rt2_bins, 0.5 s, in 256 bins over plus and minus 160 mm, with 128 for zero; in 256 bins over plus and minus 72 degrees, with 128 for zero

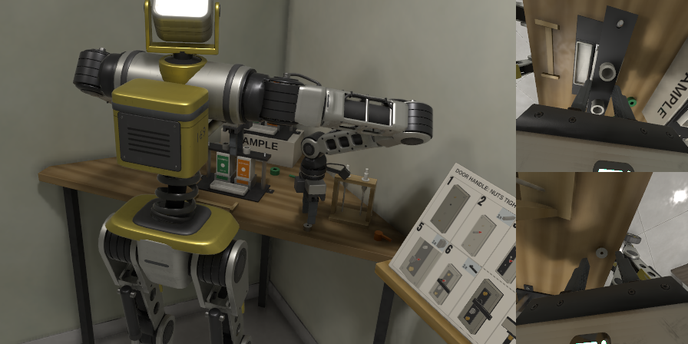R 283 -258 50, 0 0 -100, -88 -47 0, 48. L 456 18 125, 0 0 -100, 100 -4 0, 37. Base. Camera -1036 -500 848, 85 26 -45, 31 -95 5

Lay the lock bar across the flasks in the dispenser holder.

0 128 128 106 128 128 128 144 128 128 128 128 128 128 129 128 128 128
